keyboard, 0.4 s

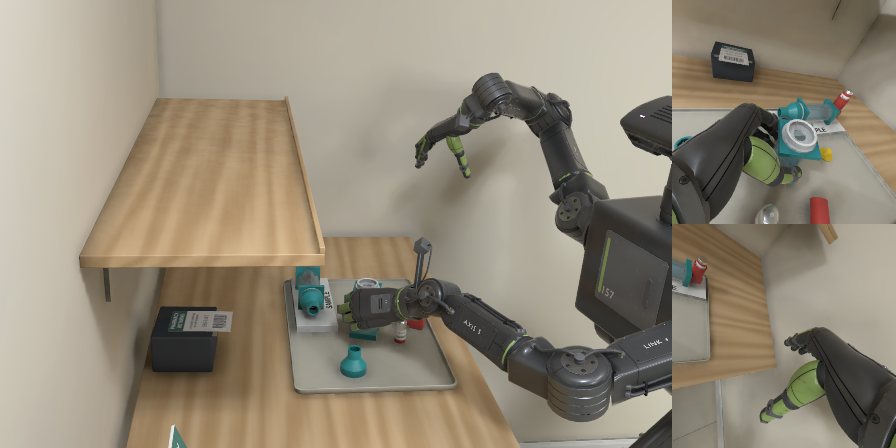R 263 496 1599, 13 97 21, -84 -1 55, 96, tips 15 -12 123, 21 106 124, 4 106 125, -13 107 122, -28 104 102. L 88 707 1324, -8 59 80, 99 0 10, 46, tips 15 -11 125, 21 -71 127, 4 -73 126, -12 -66 122, -27 -67 110. Base. Camera 1597, 2 37 93, 100 -4 0

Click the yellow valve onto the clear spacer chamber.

L> f1 w1 x19 thumb 6 -45 -22 index -1 26 -9 middle 1 16 -6 ring 1 9 -3 little 0 2 0
